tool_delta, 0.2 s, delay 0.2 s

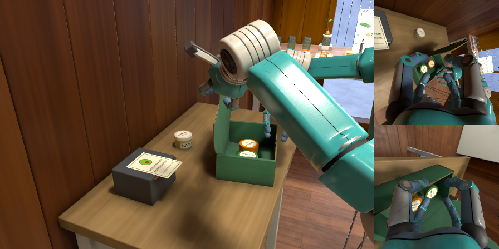R 229 383 753, -34 72 -61, -78 -57 -24, 46, tips 0 -30 123, 30 0 123, 0 30 123, -29 0 123. L 73 216 644, -7 54 84, -26 -82 50, 46, tips 0 30 123, 29 0 123, 0 -29 123, -29 0 123. Base. Camera 486, -1 42 91, 100 2 0

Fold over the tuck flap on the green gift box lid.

R500500500500500500501t500500500i500500500m500500500r500500499 L474560548502494466500t500500500i501500501m500499500r499500501 B500500500
